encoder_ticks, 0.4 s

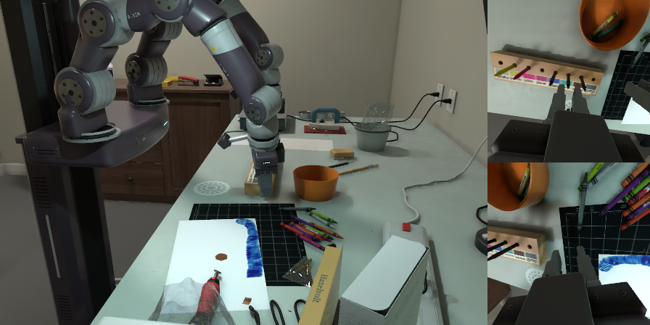R joints 5 28 34 85 29 38 -41, 469 -157 64, 1 30 -96, 22 -93 -29, 30. L joints -24 31 16 88 0 45 24, 461 9 131, 0 0 -100, 0 -100 0, 16. Torso joints 627. Base. Camera 539 -1031 442, -13 93 -34, 99 13 -1
2102,2362,2434,3019,2375,2477,1584,30,1774,2399,2225,3051,2048,2564,2322,16,627,0,0,2048

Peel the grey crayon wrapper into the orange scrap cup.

2034,2379,2387,3032,2174,2443,1935,52,1774,2399,2225,3052,2048,2564,2321,16,627,0,0,2048
